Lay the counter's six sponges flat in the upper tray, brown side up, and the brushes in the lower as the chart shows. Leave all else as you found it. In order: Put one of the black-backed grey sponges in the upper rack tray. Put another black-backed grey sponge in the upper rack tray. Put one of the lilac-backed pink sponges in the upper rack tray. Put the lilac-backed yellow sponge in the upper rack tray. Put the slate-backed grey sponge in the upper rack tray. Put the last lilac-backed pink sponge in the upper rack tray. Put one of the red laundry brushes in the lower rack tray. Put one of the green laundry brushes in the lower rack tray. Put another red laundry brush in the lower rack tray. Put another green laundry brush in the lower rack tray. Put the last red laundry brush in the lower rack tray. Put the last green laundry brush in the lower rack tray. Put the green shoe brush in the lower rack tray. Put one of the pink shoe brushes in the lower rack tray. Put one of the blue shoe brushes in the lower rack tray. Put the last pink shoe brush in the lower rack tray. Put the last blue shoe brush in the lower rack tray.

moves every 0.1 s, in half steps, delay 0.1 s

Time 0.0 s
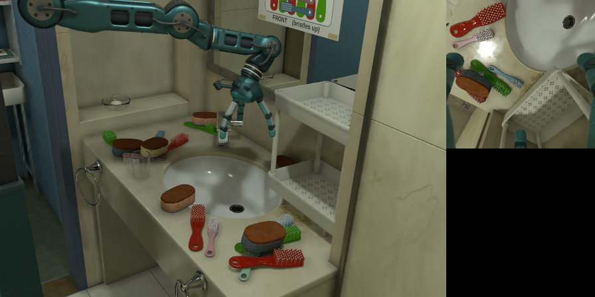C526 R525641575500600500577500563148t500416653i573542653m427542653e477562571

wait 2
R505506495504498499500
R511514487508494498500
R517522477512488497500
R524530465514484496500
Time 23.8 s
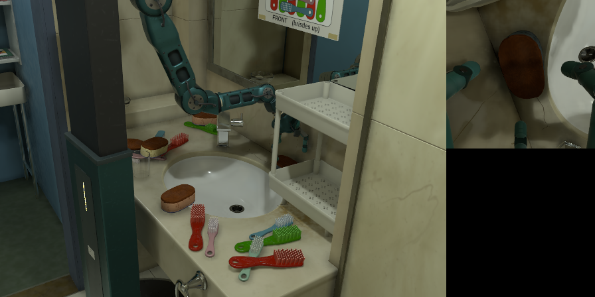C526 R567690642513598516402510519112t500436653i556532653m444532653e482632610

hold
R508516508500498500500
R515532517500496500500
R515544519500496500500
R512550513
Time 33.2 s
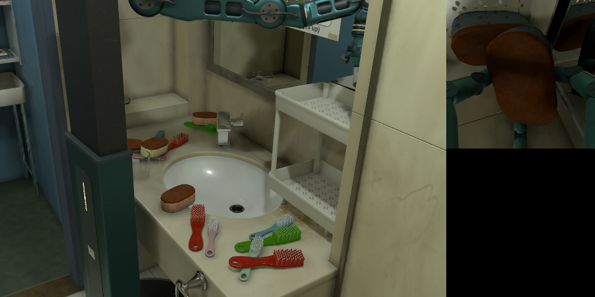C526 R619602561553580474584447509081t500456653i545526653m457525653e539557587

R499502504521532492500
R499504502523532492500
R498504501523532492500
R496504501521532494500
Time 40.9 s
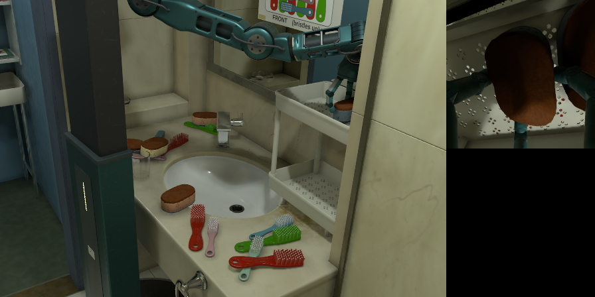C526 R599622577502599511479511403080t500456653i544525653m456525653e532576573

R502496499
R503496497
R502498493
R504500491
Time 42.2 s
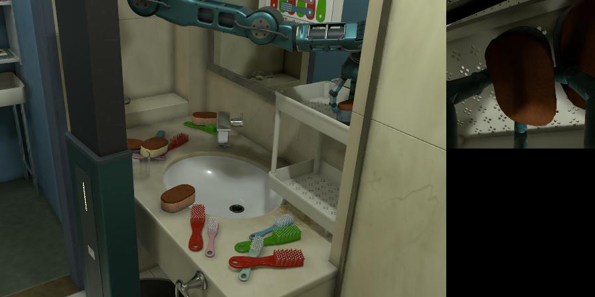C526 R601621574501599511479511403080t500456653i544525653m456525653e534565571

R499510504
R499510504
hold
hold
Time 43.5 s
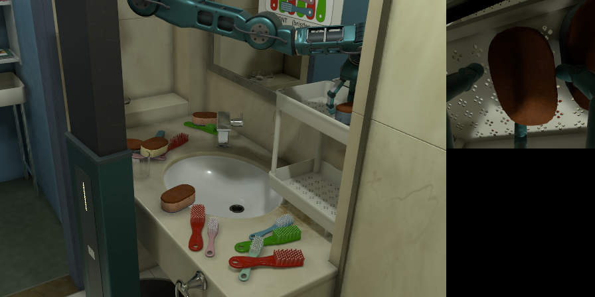C526 R601622575501599511479511403100t500440652i549528653m449530652e534568572

hold
Ri504502500m501500500
R499502502
R497502505
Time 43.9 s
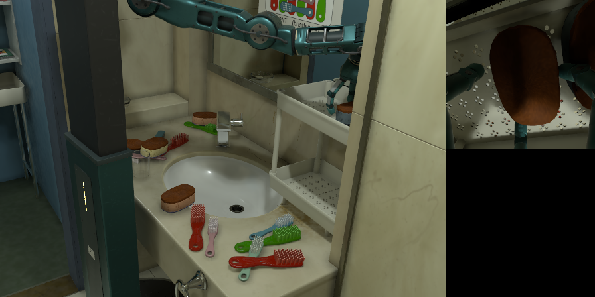C526 R601622575501599511479511403102t500441653i552530652m449530652e534568572

R497504505
R497504505
R497492503
R498474501i501501500
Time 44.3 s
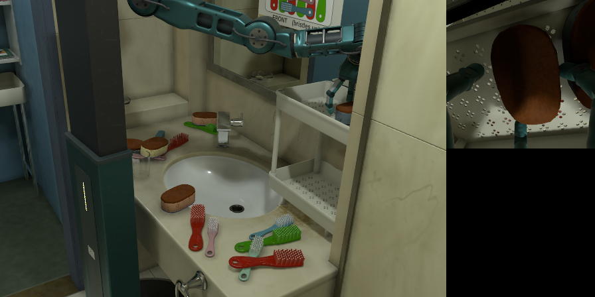C526 R600622576501599511479511403102t500441653i552530652m449529652e533571573

R500456500
R500442500
R500452500i501500500
R500476500i499500500
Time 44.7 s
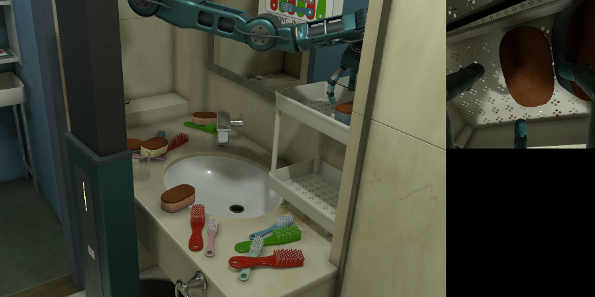C526 R600612576501599511479511403103t500441653i553530652m449529652e534569572

Ri498499500
hold
hold
R490500492506504498500t500495500i504502500m495503500
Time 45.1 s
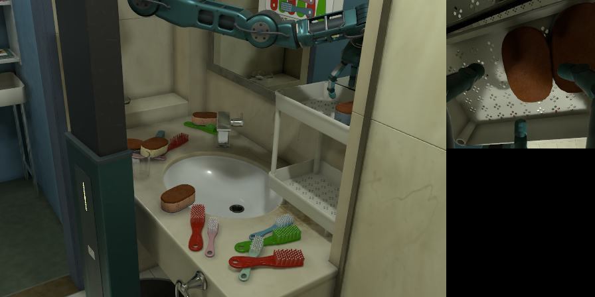C526 R600611576501599512479512403102t500441653i551530652m449529652e534567572

R480498480510510499500
R469498471514514498500
R464496466515516496500t500498500
R455496464517518493500
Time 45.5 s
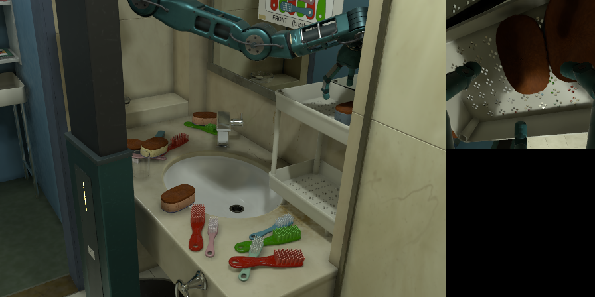C526 R596610572504598519472520406111t500436653i555532653m444532652e531575569

R451496465516520491500
R450498470514518490500
R453498471510516491500
R451500474508514492500
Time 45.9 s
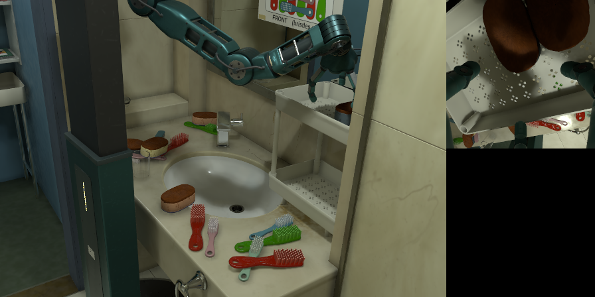C526 R586609565514595528461532414112t500436653i555532653m444532652e521591562

R448502477508512490500
R440504477505512488500
R434508476503512489500
R430516479504512491500
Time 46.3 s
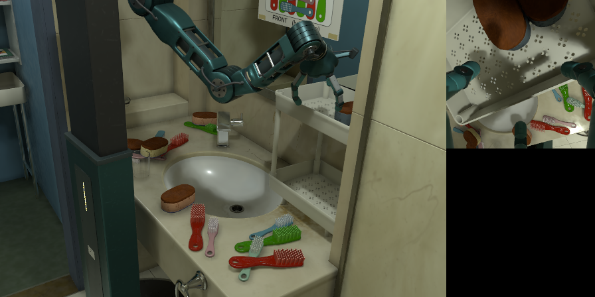C526 R574610560525592530456539419112t500436653i555532653m444532652e511602559

R429526482505512495500
R424538485503514497500
R421548490503514497500
R429550496502512499500
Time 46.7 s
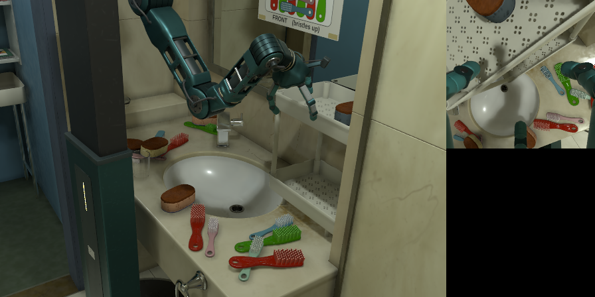C526 R558616556533590529450543425112t500436653i555532653m444532652e496615559

R438550502501512502500
R440560508497514505500
R435570513496514507500
R430578519495516512500
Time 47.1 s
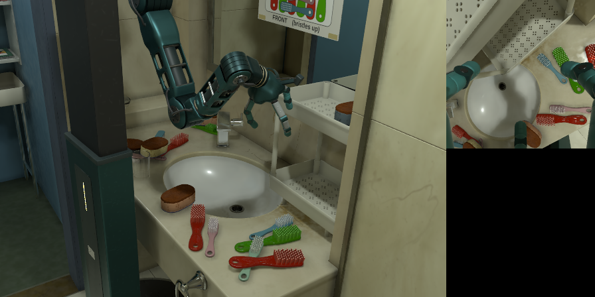C526 R544629557535590525442542431112t500436653i555532652m444532652e482626566

R428584526492518515500
R425586529490518517500
R425584530489518520500
R423582531489518522500
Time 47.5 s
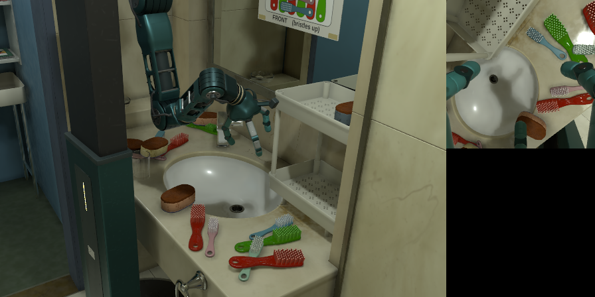C526 R528647562528595515429531437112t500436653i555532652m444532652e467635582

R422580533489518522500
R420578534489520520500
R418574534489520520500
R416572533487520520500
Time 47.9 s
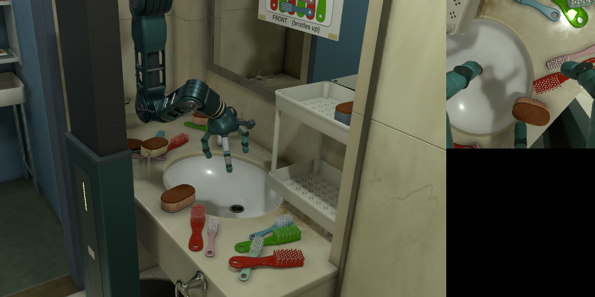C526 R510664569515599505417515447112t500436653i555532652m444532652e451637601

R414572534487520520500
R412568536487518520500
R412564534487518520500
R418558533486516518500
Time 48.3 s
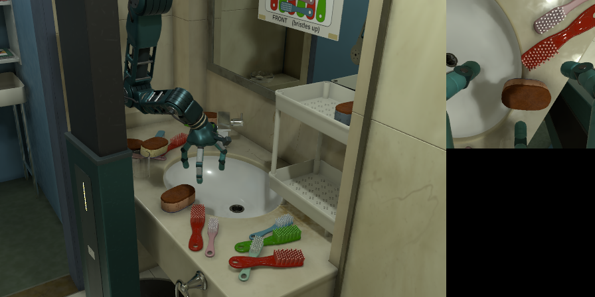C526 R491680576499600494409497459112t500436653i555532652m444532652e436632621

R427550528487514514500
R442536522490510511500
R460524515494506508500
R481512507
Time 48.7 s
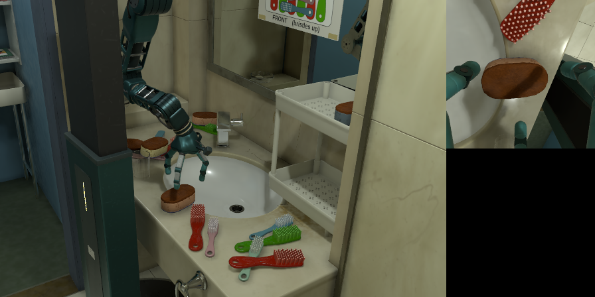C526 R476689581489599487406485468112t500436653i555532652m444532652e425624634

R494504502498500501500
hold
hold
R502524501
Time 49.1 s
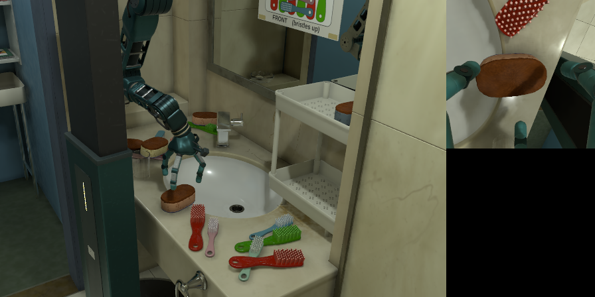C526 R474690582488598486406484469112t500436653i555532652m444532652e424622636

R505550503
R505562503
R502560501
R502550499
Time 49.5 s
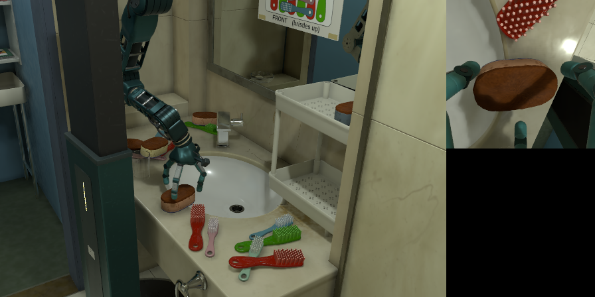C526 R475701582488598486406484469112t500436653i555532652m444532652e423623633

R500538500
R500522500
hold
hold
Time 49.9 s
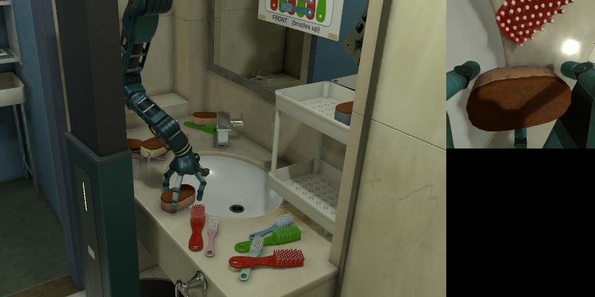C526 R475708582488598486406484469112t500436653i555532652m444532652e425625631

hold
Rt500507500i495497500m505497500
Rt500513500i490494500m510494500
Ri490494500m511494500
Ri490494500m511494500
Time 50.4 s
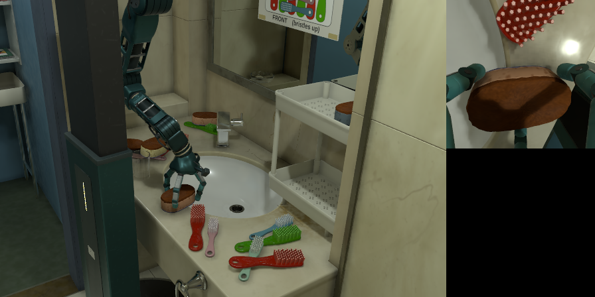C526 R475708582488598486406484469096t500445653i549528652m451529652e425625631

Rt500503500i496498500m505497500
Rt500504500i496498500
Rt500502500i496498500m504497500
Rt500504500
Rt500505500
hold
Ri496498500
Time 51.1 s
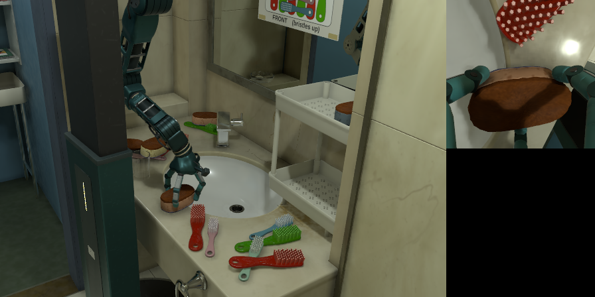C526 R475708582488598486406484469089t500448653i545526653m454527652e425625631

hold
Rt500504499i495497500m505497500
Rt500509498i489494498m511493499
Rt500513498i484491498m517490498
Rt500513498i484491497
R501488502t500513498i485491497m517490497
R501468502t500510499i488493498m513492498
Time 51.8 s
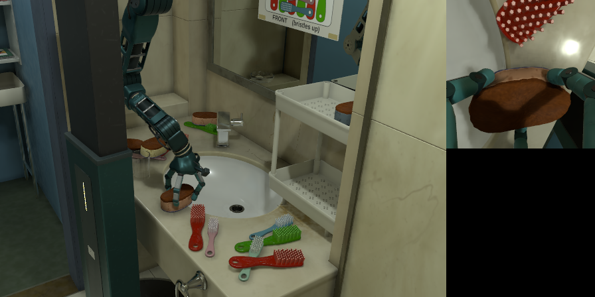C526 R475707582488598486406484469075t500455652i539522652m458524652e425625631

R506444498t500507499i492496499m510494498
R516424491502502499500t500505500i495497500m508495499
R535414484503504495500t500504500i496498500m506496500
R555412475504506493500t500503500i497498500m505497500
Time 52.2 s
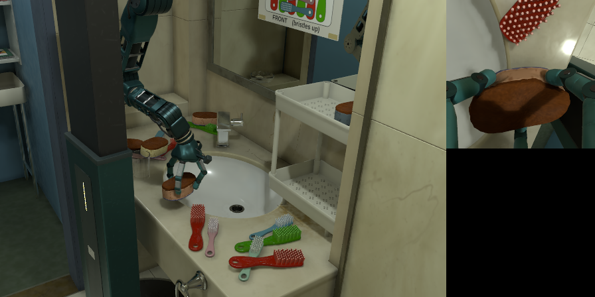C526 R478694581489598487406485469074t500456652i538522652m459524652e423624632

R570412469506506492500i497498499
R576416467506506490500t500503499m505497499
R579418469504508491500i496498499
R579418470504508491500
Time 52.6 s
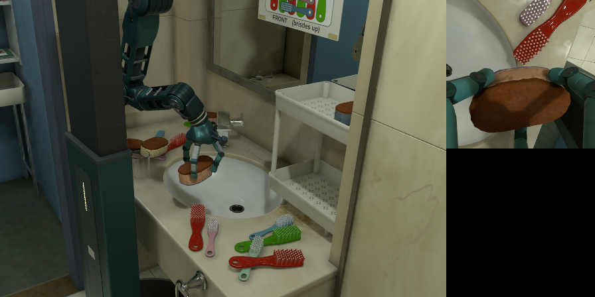C526 R493675575495599490404493473079t500454653i541524652m456525653e429630621

R579418470503508489500t500504500i496498500
R580418472501510487500t500506499i493496499m509495499
R580418472499510488500t500508499i491495499m511494499
R578416473499510488500t500510498i489494498m513493498
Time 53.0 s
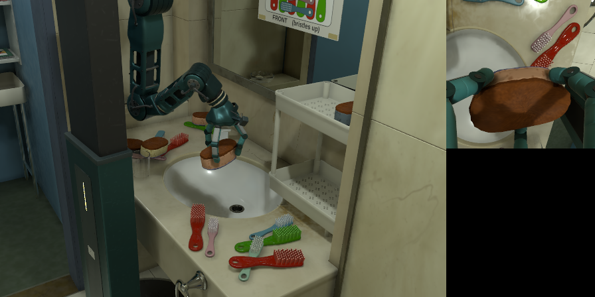C526 R510657569503600491402501480080t500454653i542524652m456525653e445636605

R576414475499510488500t500508499i490494499m512493498
R575414478498510486500t500506499i493496499m509495499
R573412480498512484500t500504499i495497499m507496499
R570410483497512482500t500504500i496498500m506496500
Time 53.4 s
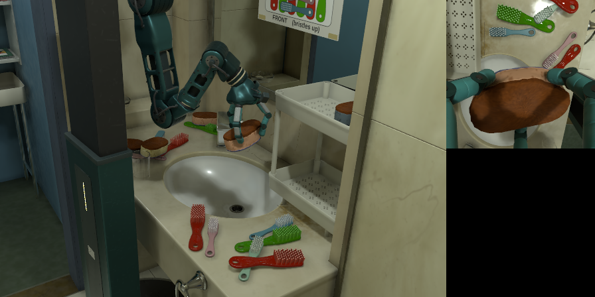C526 R527638563512599489401511488076t500455652i540523652m458524653e466636590

R567408488495512481500t500503500m506497500
R564412493495512481500i496498500
R562420500496510485500m506497499
R557436505497506488500i496498499
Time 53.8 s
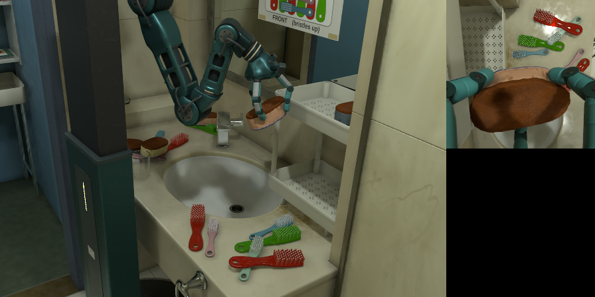C526 R542619561524596485403524496080t500454653i541524653m456525653e485629581

R556450510496504493500
R558460515t500505499i494496499m508495499
R562466523498502501500t500507499i491495499m510494499
R566472530497502505500t500508499i490494499m512493499
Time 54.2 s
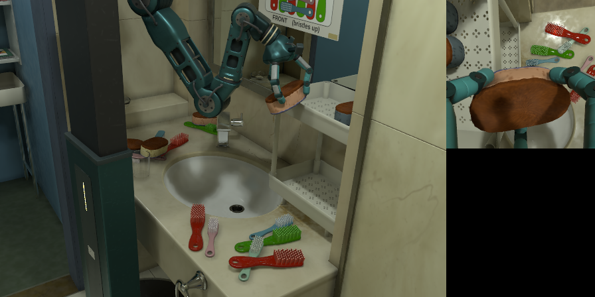C526 R555608563527595482404527498081t500454653i542524653m456526653e500622581

R567478534496502509500
R564484537498500515500t500506499i492496499m509495499
R560488538498500517500t500505499i494497499m507496499
R554492537497500519500t500504499i495497499m506496499
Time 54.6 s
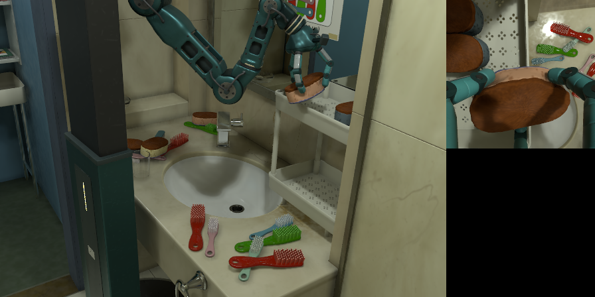C526 R569604571518596481402518499077t500455653i540523653m457525653e512613586

R542498534496500518500i496498499m506497499
R530502527498500515500t500503499
R517502516499500511500t500504500
R506500507
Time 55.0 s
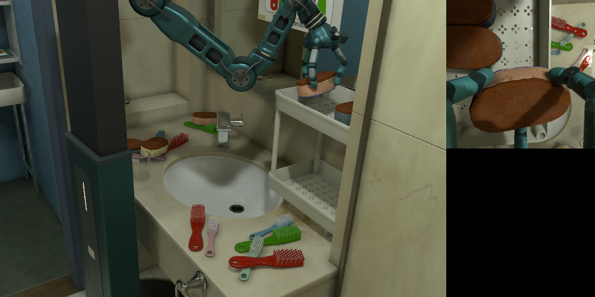C526 R577604577505598479400505499080t500454652i542524653m456525653e521605592

Rt500507499i491495499m510494499
Rt500509499i490494499m512493499
Rm511494499
Rt500506499i493496499m509495499
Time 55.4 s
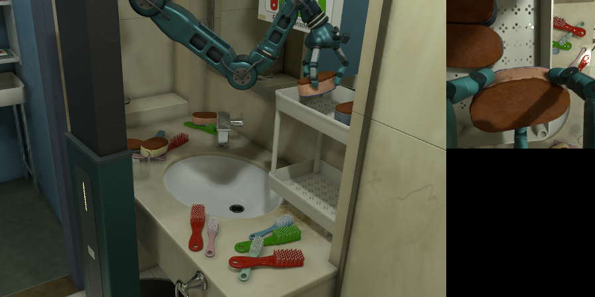C526 R577604577504598479400504499077t500455653i540523653m457525653e522604593

Ri495497499m507496499
R501500502t500503499i496498499m506497499
R506504509500502508500
R512512515499502519500i496498500
R516528521498500523500t500504500m506497500
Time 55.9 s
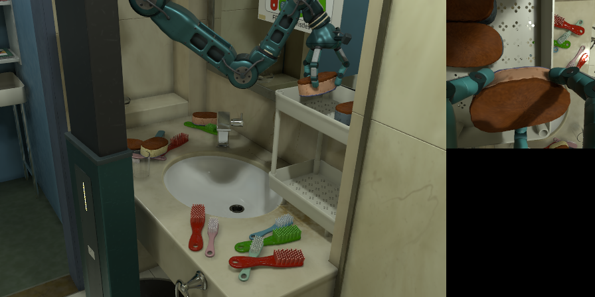C526 R578605579500598479400500500080t500454653i541524652m456525653e522603593

R516546523498500523500t500505499i494497499m508496499
R510556516498500515500t500507499i491495499m510494499
R502554506t500510499i488493498m513492498
R496548499t500509499i489494498m512493498
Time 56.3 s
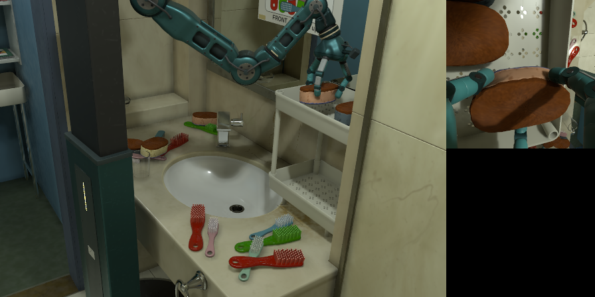C526 R581615582486596477401485500079t500454652i541524653m457525653e524601596

R497538497t500507499i492495499m510494499
R499526490t500504499i495497499m508496499
R500518484m506496499
R502514485t500503499i496498499m506497499
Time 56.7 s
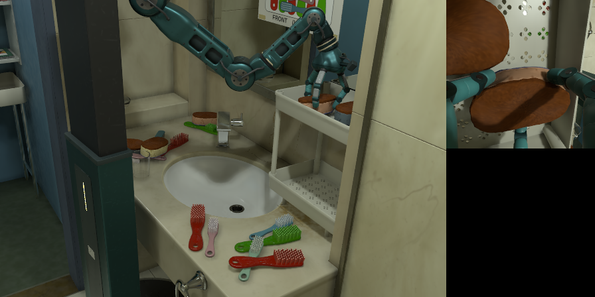C526 R580622581487596477401486500077t500455653i540523652m458525653e520606596

R502512491t500503500i496498500
R499508498i496498500m506497500
Ri496498500
R500502500
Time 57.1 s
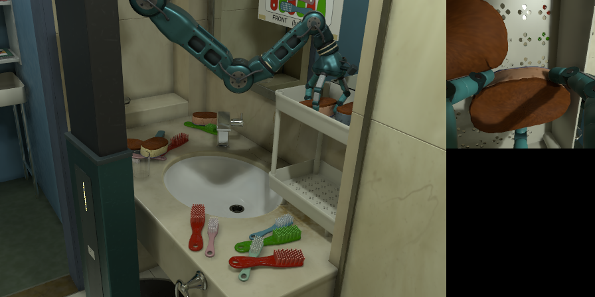C526 R580624579487596477401486500080t500454653i542524653m456525653e519607595

Rt500506499i493496499m508495499
Rm509495499
Rt500503499i496498499m506497499
Rt500494500i503502500m499501500
Rt500488500i508505500m494504500
Rt500489500i508505500m494504500
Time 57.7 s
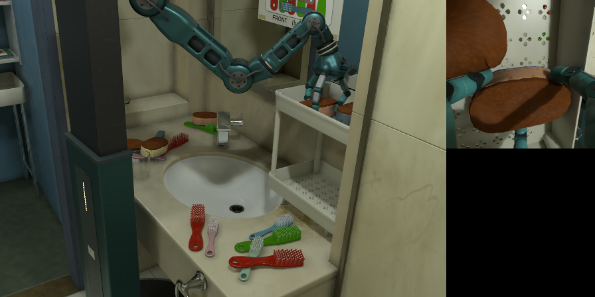C526 R580624579487596477401486500087t500450653i545526653m454527653e519607595

Rt500491500i506504500m495503500
Rt500493500i503502500
Ri501500500m499500500
R502500499
R502488499
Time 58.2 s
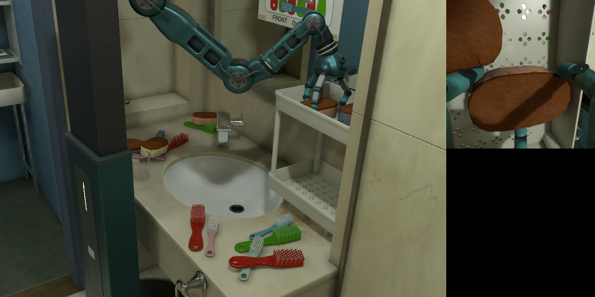C526 R580624579487596477401486500102t500441653i551530653m449530653e519607595

R502474499
R502462499
R500456500
R500452500
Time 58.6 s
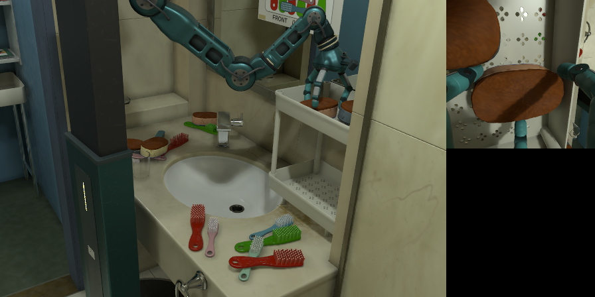C526 R580619579487596477401486500103t500440653i551530653m449530653e521605595

R500452500t500499499
R500468500t500500499
hold
Rt500501500
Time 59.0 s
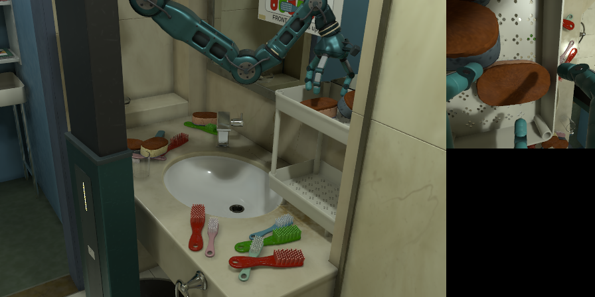C526 R580610579487596477401486500103t500439652i551530653m449530653e525600595

Rt500502501
hold
R500506500
R500514500
R498518501
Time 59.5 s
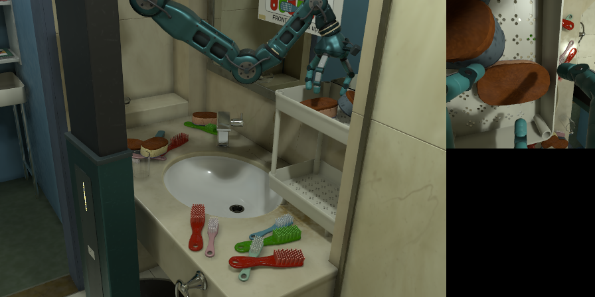C526 R580611579487596477401486500102t500441653i551530653m449530653e525600595

R496518501
R494518502
R490516503
R487510506
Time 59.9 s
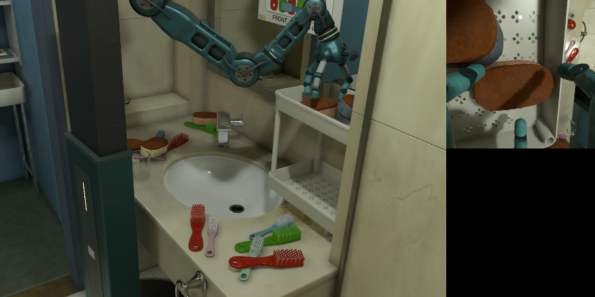C526 R579615579487596477401486500101t500442653i551530653m449530653e523603595

R485504506
R487502506
R488500503
R492500502
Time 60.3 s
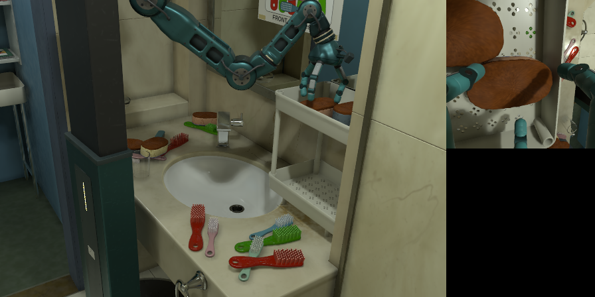C526 R577616581487596477401486500102t500442653i551530653m449530653e521605596

hold
R500500500
hold
R501498502t500496500i503501500m498501500
R497492513500496494500t500494500i504503500m496502500
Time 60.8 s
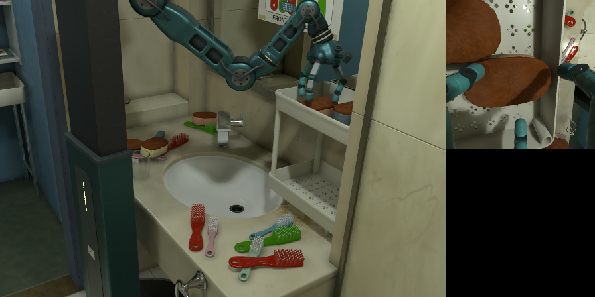C526 R576616581487596477401486500102t500441653i551530653m449530653e520606596

R493484527501492487500
R487474545503486479500
R483466560502480470500
R475472567500476471500
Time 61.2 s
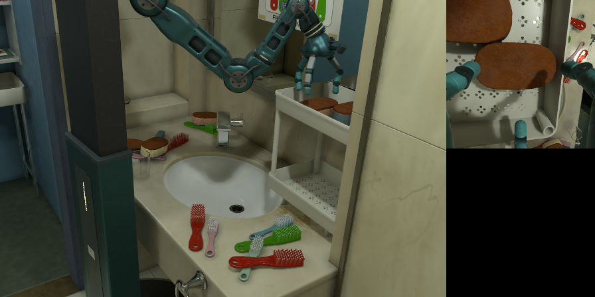C526 R575612588501597478400499492111t500436653i555532653m445532653e518608598

R467480569500474475500
R458496574499468480500
R448510576496464485500
R437522581491458490500
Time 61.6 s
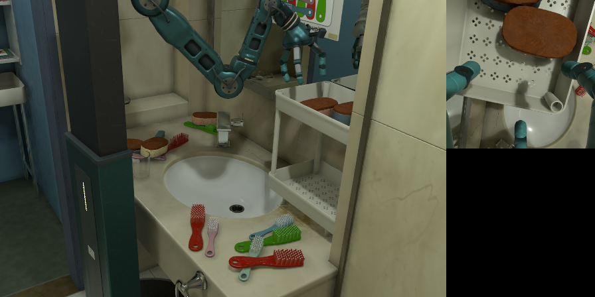C526 R567609604524595479406517470111t500436653i555532653m445532653e511615605

R429532583490454494500
R431536574491458498500
R438536560492464502500
R444542552494466508500
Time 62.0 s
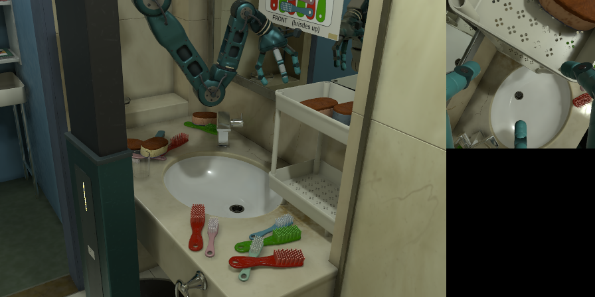C526 R553615621534592482421518441111t500436653i555532653m445532653e496625612

R443548549497466511500
R433558551496462516500
R422566556495458520500
R416568556494454522500
